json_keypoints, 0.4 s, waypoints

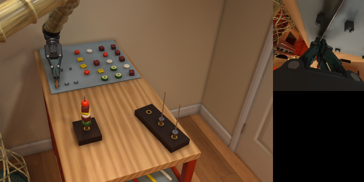R 477 137 40, -13 -72 -69, 98 -18 0, 3. Base. Camera 305 -1060 803, 37 72 -59, 91 -42 5
{"arm": {"points": [492.8, 223.3, 122.3, 465.9, 139.4, 40.0, 488.4, 135.3, 40.0]}, "base": [0.0, 0.0, 0.000]}

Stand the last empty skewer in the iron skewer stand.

{"arm": {"points": [494.0, 220.5, 144.4, 468.0, 137.9, 60.7, 487.6, 134.2, 60.7]}}
